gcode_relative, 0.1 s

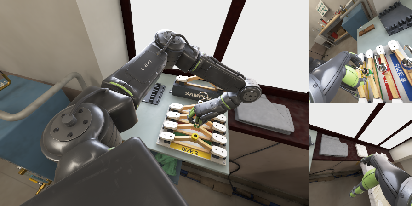R 578 -114 399, 0 0 -100, 100 0 0, 96, tips 15 -12 123, 21 106 124, 4 106 125, -13 107 122, -28 104 102. L 432 230 142, 0 1 -100, 80 -60 0, 41, tips 14 -19 124, 24 -75 125, 6 -75 125, -10 -41 63, -22 -40 57. Base. Head 54 48. Camera 71 64 638, 39 54 -74, 81 -59 0

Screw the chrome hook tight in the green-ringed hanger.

T2 G91 G1 X0.7 Y-0.4 Z0.1 A-0.1 B-0.2 C11.1 S39.8
